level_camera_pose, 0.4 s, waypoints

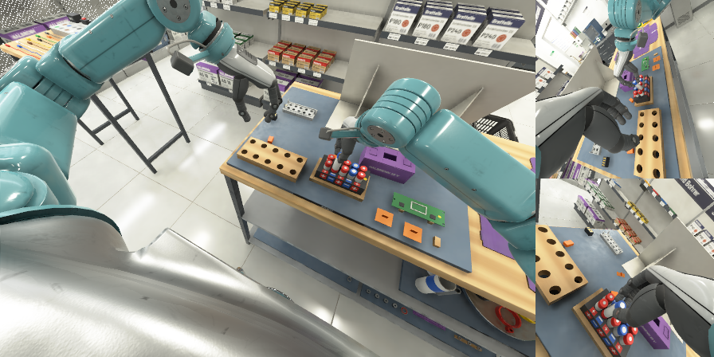R 186 357 321, 0 100 -1, 23 1 97, 10, tips 15 34 124, 24 58 125, 6 59 125. L -23 268 359, 0 100 0, -99 0 -13, 30, tips 15 -24 125, 23 -69 126, 6 -69 125. Base. Camera 477, 0 82 57, 100 0 0
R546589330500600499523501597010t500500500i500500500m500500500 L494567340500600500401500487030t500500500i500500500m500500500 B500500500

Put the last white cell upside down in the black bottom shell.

R546590330500600499523501597000t501512496i499494498m500494497 Lt499501500
